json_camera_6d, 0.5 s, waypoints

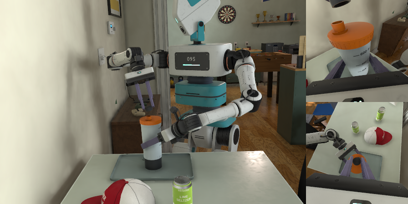R -23 16 1260, 25 93 -27, -97 26 0, 31. L -11 185 1311, -65 39 65, 62 -21 75, 85. Base. Camera 603, -5 -97 -23
{"right": {"position": [-0.023, 0.016, 1.260], "rotation": [-0.073, -0.258, -0.963, -0.966, 0.259, 0.003], "gripper": 0.031}, "left": {"position": [-0.011, 0.185, 1.311], "rotation": [-0.434, -0.895, 0.105, 0.621, -0.213, 0.754], "gripper": 0.085}, "base": [0.000, 0.000, 0.000]}

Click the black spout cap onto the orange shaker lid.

{"right": {"position": [-0.029, 0.033, 1.247], "rotation": [-0.084, -0.269, -0.959, -0.967, 0.255, 0.013], "gripper": 0.018}, "left": {"position": [-0.010, 0.185, 1.311], "rotation": [-0.434, -0.895, 0.106, 0.621, -0.212, 0.754], "gripper": 0.072}, "base": [0.000, 0.000, 0.000]}
